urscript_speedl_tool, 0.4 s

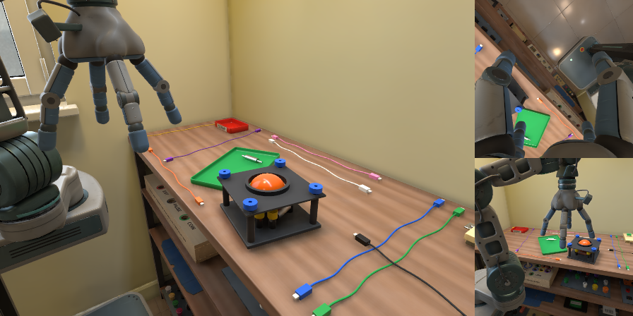R -185 114 416, 0 100 0, -61 0 79, 160, tips 0 -93 158, 93 0 158, 0 93 158, -93 0 158. Base. Camera 345, -1 38 92, 100 3 0

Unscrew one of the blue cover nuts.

speedl(in_tool([-0.003, 0.001, 0.000, 0.00, 0.00, 0.00]), a=5)
rq_move(0)
set_thumb([0.000, 0.000, 0.000])
set_index([0.000, 0.000, 0.000])
set_middle([0.000, 0.000, 0.000])
set_ring([0.000, 0.000, 0.000])
set_base([0.042, -0.001, -0.157])
